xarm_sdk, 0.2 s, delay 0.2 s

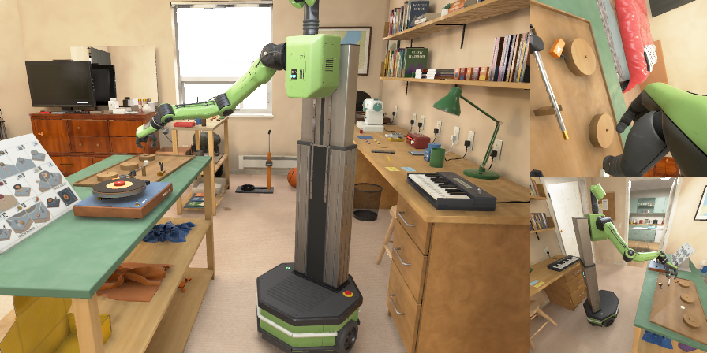R 431 -657 138, -35 -48 -80, 79 -61 1, 22, tips 15 21 124, 15 72 125, 6 43 74, -10 40 66. Base. Camera 1349 919 475, -72 -64 -27, -67 75 0
arm.set_servo_cartesian([431.2, -656.6, 138.4, 179.2, 36.4, 52.1])
arm.set_gripper_position(191)
arm.move_thumb(15.1, 21.2, 124.0)
arm.move_index(15.1, 72.4, 125.0)
arm.move_middle(6.1, 43.2, 73.8)
arm.move_ring(-9.9, 40.3, 66.1)
base.move(0.0, 0.0, 0.0)

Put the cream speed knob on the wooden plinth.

arm.set_servo_cartesian([432.6, -657.9, 136.5, 179.4, 36.5, 52.2])
arm.set_gripper_position(189)
arm.move_thumb(15.3, 21.2, 124.0)
arm.move_index(15.0, 72.5, 125.0)
arm.move_middle(5.8, 43.1, 73.1)
arm.move_ring(-9.9, 39.9, 65.4)
base.move(84.5, -6.3, -8.9)
